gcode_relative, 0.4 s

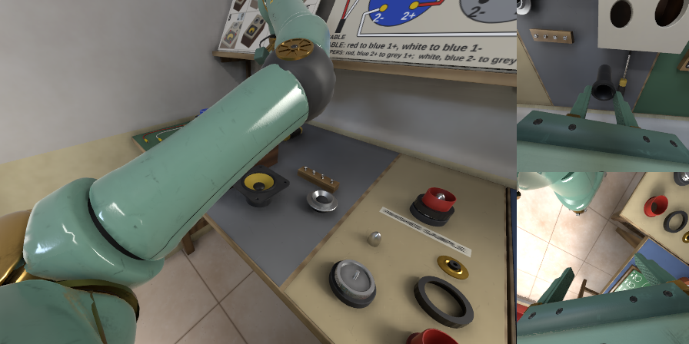R 408 -190 171, 0 0 -100, 66 75 0, 110. L 692 433 177, 26 -3 -97, 10 100 0, 39. Base. Head 50 35. Camera 272 68 316, 52 63 -58, 77 -64 0

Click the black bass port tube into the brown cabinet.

T2 G91 G1 X-79.3 Y6.8 Z44.1 A-0.2 B0.0 C-13.4 S0.0
